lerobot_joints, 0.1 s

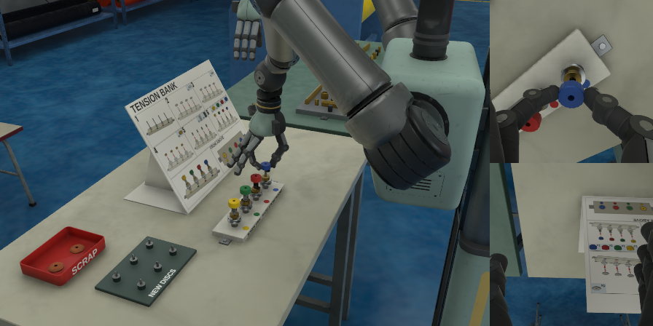R joints -26 146 27 84 -82 50 25, 528 -400 304, 0 0 -100, 0 100 0, 126, tips 0 -75 145, 23 74 147, 0 74 147, -23 74 147. L joints 134 -14 -121 103 -41 32 -111, 404 -114 87, 3 3 -100, -76 -65 -4, 20, tips 0 20 144, 23 -89 140, 0 -18 146, -23 -87 140. Torso joints 671. Base. Camera 89 1028 701, 27 -84 -46, -95 -30 -1
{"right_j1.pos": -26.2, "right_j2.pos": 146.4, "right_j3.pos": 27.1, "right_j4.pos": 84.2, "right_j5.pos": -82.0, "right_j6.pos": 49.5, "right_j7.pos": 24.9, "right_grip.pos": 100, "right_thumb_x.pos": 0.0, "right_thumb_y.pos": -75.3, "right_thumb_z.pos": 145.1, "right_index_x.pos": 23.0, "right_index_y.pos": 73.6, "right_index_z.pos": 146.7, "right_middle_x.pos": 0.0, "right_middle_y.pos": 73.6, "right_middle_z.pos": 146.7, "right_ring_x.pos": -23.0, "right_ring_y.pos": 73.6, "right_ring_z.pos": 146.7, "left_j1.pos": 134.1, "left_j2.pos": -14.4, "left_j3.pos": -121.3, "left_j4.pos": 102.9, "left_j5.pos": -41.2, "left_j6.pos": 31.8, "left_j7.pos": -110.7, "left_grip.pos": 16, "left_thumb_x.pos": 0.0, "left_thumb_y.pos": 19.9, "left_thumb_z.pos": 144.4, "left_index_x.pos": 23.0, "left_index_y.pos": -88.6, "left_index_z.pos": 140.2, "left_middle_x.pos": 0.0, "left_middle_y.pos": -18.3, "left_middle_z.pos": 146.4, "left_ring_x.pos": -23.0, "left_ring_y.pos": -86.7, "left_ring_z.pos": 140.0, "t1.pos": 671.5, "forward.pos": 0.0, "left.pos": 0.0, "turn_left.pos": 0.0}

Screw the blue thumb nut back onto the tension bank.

{"right_j1.pos": -26.2, "right_j2.pos": 146.5, "right_j3.pos": 27.1, "right_j4.pos": 84.0, "right_j5.pos": -82.1, "right_j6.pos": 49.6, "right_j7.pos": 24.8, "right_grip.pos": 100, "right_thumb_x.pos": 0.0, "right_thumb_y.pos": -75.3, "right_thumb_z.pos": 145.1, "right_index_x.pos": 23.0, "right_index_y.pos": 73.6, "right_index_z.pos": 146.8, "right_middle_x.pos": 0.0, "right_middle_y.pos": 73.6, "right_middle_z.pos": 146.8, "right_ring_x.pos": -23.0, "right_ring_y.pos": 73.6, "right_ring_z.pos": 146.8, "left_j1.pos": 133.9, "left_j2.pos": -13.4, "left_j3.pos": -121.0, "left_j4.pos": 104.0, "left_j5.pos": -40.9, "left_j6.pos": 30.1, "left_j7.pos": -136.9, "left_grip.pos": 4, "left_thumb_x.pos": 0.0, "left_thumb_y.pos": 15.8, "left_thumb_z.pos": 143.5, "left_index_x.pos": 23.0, "left_index_y.pos": -92.6, "left_index_z.pos": 137.1, "left_middle_x.pos": 0.0, "left_middle_y.pos": -11.6, "left_middle_z.pos": 144.9, "left_ring_x.pos": -23.0, "left_ring_y.pos": -86.8, "left_ring_z.pos": 139.9, "t1.pos": 670.6, "forward.pos": 0.0, "left.pos": -0.1, "turn_left.pos": 0.0}
